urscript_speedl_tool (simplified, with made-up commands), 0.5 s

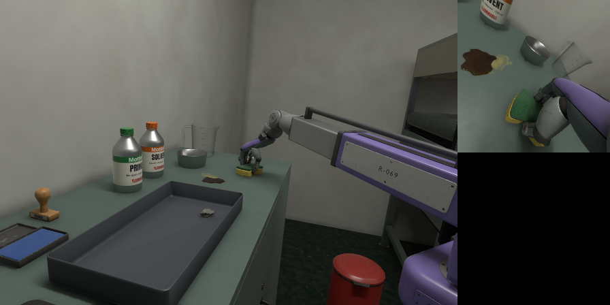R 95 315 1085, 0 100 0, -77 0 64, 32, tips 17 25 120, 21 71 122, 4 73 122, -13 76 120, -28 76 107. Camera 338, 1 23 97, 100 -6 0

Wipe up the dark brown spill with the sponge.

speedl(in_tool([0.067, 0.002, -0.055, 0.00, 0.00, 0.05]), a=5)
rq_move(222)
set_thumb([-0.006, -0.039, 0.021])
set_index([0.000, 0.013, 0.004])
set_middle([0.000, 0.000, 0.003])
set_ring([-0.001, -0.020, -0.001])
set_little([-0.002, -0.021, 0.000])
